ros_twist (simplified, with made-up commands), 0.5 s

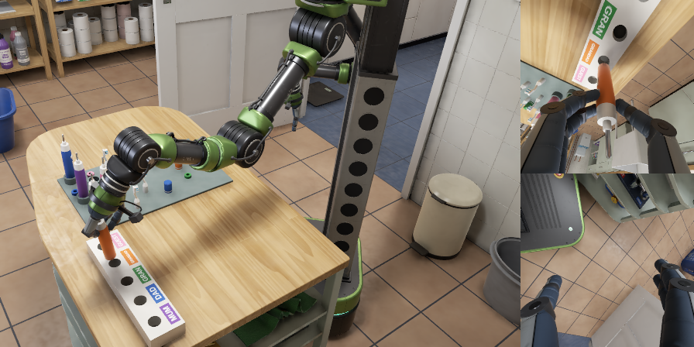R 185 -219 760, 36 0 -93, 93 0 36, 126, tips 0 -75 146, 12 74 147, -12 74 147. L 518 759 995, 31 -19 -93, 36 93 -7, 18, tips 0 18 144, 12 -18 147, -12 -17 146. Base. Camera 103 1579 1806, 6 -80 -59, -99 -12 6

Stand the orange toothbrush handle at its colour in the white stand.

right_twist: {linear: {x: 0.000, y: 0.000, z: 0.000}, angular: {x: 0.00, y: 0.00, z: 0.00}}
right_gripper: {position: 0.126}
right_thumb: {thumb_x: 0.000, thumb_y: 0.000, thumb_z: 0.000}
right_index: {index_x: 0.000, index_y: 0.000, index_z: 0.000}
right_middle: {middle_x: 0.000, middle_y: 0.000, middle_z: 0.000}
left_twist: {linear: {x: -0.010, y: -0.017, z: 0.000}, angular: {x: 0.16, y: -0.02, z: 0.00}}
left_gripper: {position: 0.003}
left_thumb: {thumb_x: 0.000, thumb_y: 0.000, thumb_z: 0.000}
left_index: {index_x: 0.000, index_y: 0.001, index_z: -0.002}
left_middle: {middle_x: 0.000, middle_y: 0.003, middle_z: -0.003}
cmd_vel: {linear: {x: 0.000, y: 0.000}, angular: {z: 0.000}}
